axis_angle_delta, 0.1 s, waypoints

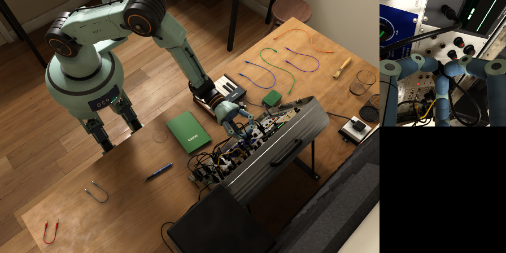R 651 250 226, 99 -7 -9, 8 -15 99, 9, tips 0 -16 139, 10 5 132, -10 5 132. Base. Camera 880 -187 1099, -39 31 -87, 66 75 -3

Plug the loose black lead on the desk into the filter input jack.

position: 0.3 0.2 -0.4; rotation: -0.32 0.70 0.64 0.3; gripper: 0.0; thumb: 0.0 0.3 -0.2; index: -0.7 -0.2 -0.5; middle: 0.8 -0.2 -0.5
base: 0.0 0.0 0.0
